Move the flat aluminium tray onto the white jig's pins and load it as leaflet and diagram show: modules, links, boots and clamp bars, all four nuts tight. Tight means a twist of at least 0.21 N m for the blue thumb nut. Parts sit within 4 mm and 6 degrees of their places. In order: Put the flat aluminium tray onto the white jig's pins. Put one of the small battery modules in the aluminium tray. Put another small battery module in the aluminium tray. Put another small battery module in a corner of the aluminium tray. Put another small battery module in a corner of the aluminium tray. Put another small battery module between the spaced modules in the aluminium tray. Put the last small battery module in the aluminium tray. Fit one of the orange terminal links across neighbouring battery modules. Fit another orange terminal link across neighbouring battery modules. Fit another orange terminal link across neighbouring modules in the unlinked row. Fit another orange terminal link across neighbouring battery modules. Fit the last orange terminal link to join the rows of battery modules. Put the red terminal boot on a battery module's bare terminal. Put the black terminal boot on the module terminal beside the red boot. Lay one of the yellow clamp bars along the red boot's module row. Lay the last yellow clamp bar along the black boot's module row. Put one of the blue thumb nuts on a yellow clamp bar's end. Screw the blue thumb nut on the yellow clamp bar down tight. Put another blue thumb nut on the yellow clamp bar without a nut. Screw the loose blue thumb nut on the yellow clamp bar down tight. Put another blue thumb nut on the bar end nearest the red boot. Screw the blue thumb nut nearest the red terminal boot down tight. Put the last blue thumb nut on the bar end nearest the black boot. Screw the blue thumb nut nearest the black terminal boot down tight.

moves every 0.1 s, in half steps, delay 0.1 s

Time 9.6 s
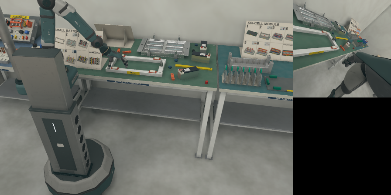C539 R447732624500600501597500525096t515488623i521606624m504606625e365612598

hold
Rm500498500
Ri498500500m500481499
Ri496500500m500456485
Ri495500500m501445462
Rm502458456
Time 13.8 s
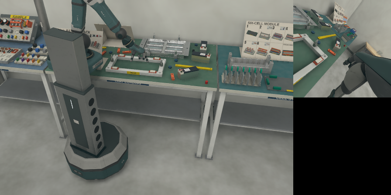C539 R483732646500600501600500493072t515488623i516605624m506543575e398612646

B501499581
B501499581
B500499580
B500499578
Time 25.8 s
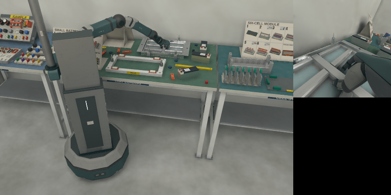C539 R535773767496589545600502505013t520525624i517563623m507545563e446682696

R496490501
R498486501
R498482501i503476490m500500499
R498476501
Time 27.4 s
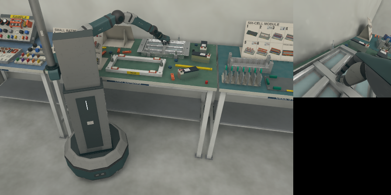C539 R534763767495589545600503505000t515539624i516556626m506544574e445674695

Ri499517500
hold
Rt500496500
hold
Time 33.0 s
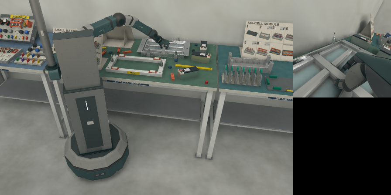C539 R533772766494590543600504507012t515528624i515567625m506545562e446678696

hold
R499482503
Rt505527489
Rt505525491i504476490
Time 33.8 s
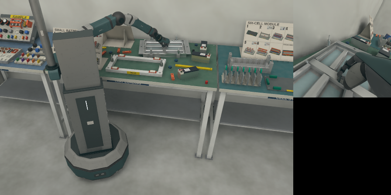C539 R533768766495590543600503507000t514542621i519550621m506545563e445676696

R500498500t501499503i498505503
Rt501504501i500499501
Rt500505500i500496500
Rt500504500i500496500
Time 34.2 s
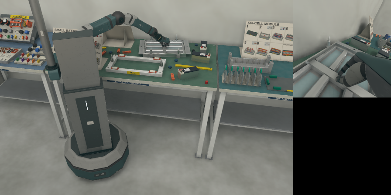C539 R533768766495590543600503507000t515540625i516556626m506544574e445676696

R500498500t500485500i499512500
Rt501484500i499517500
Rt500481500i499517500
R500498500
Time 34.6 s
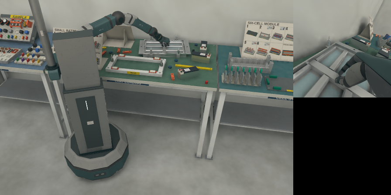C539 R533767766495590543600503507011t515529625i515566626m506544574e445676695

hold
hold
hold
hold
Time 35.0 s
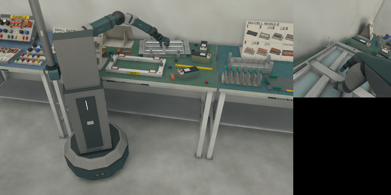C539 R534767766495590543600503507022t515521625i515573626m506544574e445676695

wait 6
R498512501490490497500
R498524501480480497500
R501526502480478497500
R500526500484482497500
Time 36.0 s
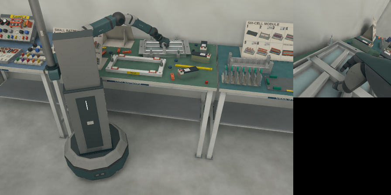C539 R533771766492594534599502516022t515521625i515573626m506544574e446680696

R498524501491490499500
R497522499i500501500
R496524500
Ri499502500
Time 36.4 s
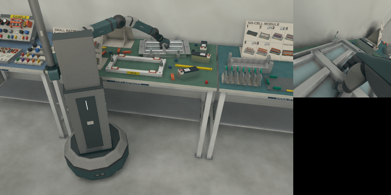C539 R534773766492595529597502522022t515521625i516572625m506544574e446683697

Rt500499499
Ri499502500
Rt500501500i499500500
Rt501510499i501493499m500500499
R496522500t502521496i502483496m500500497
Rt502531491i503472491
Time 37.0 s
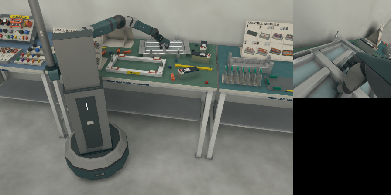C539 R534773766492595529597501522019t516523624i516571625m506544574e446683697

Rt501524492i502477492m500500497
Rt500519494i502481494m500500497
Rt501516495i503484496m500500497
Rt500512497i502488498m500500497
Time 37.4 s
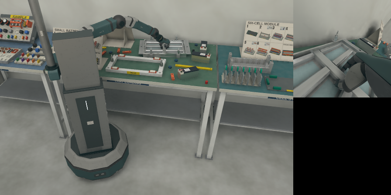C539 R534773766492595529597502522012t516528623i515567624m506544570e446683697

Rt499509498i501491499m500500497
Rm500500497
Rt500517495i502484496m500500497
Rm500500497
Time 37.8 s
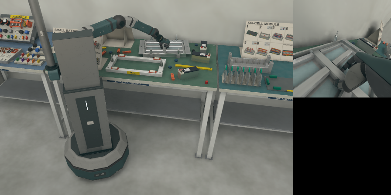C539 R534773766492595529597501522013t517527624i516567624m506544566e446683697

Ri502485496
Rm500501498
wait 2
Rt500508498i501493498
Rt499500500i500499500m500499501
Rt500498500i500502500
Rt500497500i500503500
hold
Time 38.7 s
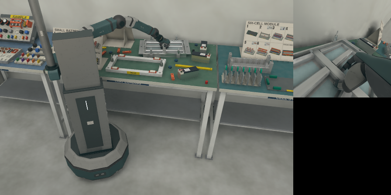C539 R534773766492595529597502522014t517527623i516568623m506544564e446683697

hold
R496516501t499497501i499502501
R496508501t499496501i499503502
R497502499503506503500
R499498498512516504500
R499496498514516503500t500500499
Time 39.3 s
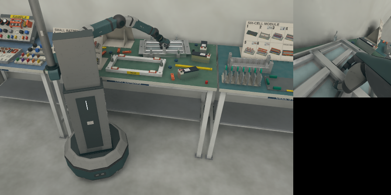C539 R534773766492595531598502519018t516523624i515570625m506544564e446682696

Rt500501500i500502500
Rt500499500i500500499m500500503
Rt499498501i500501500m500500506
Rm500499507
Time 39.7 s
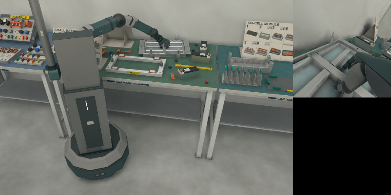C539 R533772766492593536599503514019t516523624i515571625m506544565e446680696

Rt499503501i500497501m500500508
Rt499501500i500500501
Rt500509499i501492499m500500502
Rt500501500i500498500m500500501
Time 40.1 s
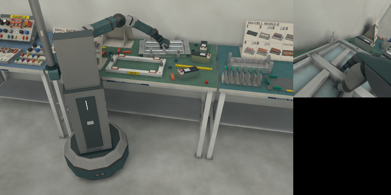C539 R533772766492593536599503514017t515525624i515570626m506543574e446680696

Rt500507498i501491498m500500499
Rt500499500i500499500m500500501
R500500500
Rt499498501
hold
R500504500i499498499
R498510501501502502500t500501500
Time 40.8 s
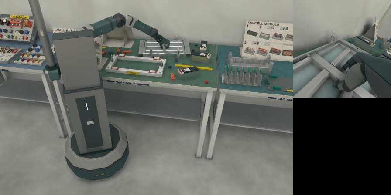C539 R534772766492593536599503514016t515525625i515569626m506543574e446680696

R497516499
R496522500
R496524500
R496526500i500498501
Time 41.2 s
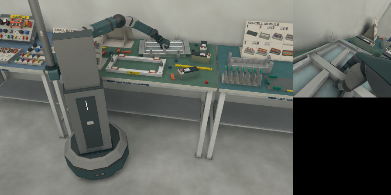C539 R534773766493593537599502513016t515525625i515568625m506543575e446682696

Rt500502499i500500501
Rt500507499i500497500m500500498
Ri500497499m500500497
Rt500513497i501491498m500500497
Rt502523493i503481494m500500497
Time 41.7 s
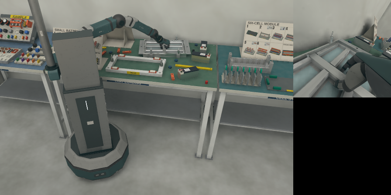C539 R534773766493593537599502513014t516526625i516567625m507543572e446682696

Rt502531488i504473489m500500497
Rm500500497
Rt502530489i504474490m500500497
Rm500500497
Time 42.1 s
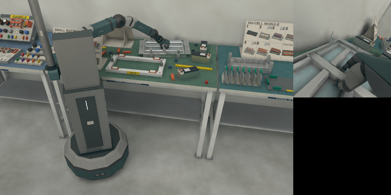C539 R534773766493593537599502513011t517528624i516566624m507543568e446682696

Rm500500497
hold
Rm500500497
R496518508498498501500
